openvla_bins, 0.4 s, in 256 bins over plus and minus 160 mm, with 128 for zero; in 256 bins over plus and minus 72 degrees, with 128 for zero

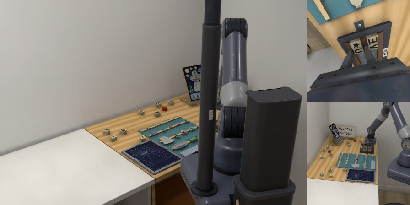R 376 102 1808, 20 83 53, -63 -31 71, 37. Base. Camera 844, -1 -92 -39

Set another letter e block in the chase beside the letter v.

112 105 113 127 127 128 86 128 128 128
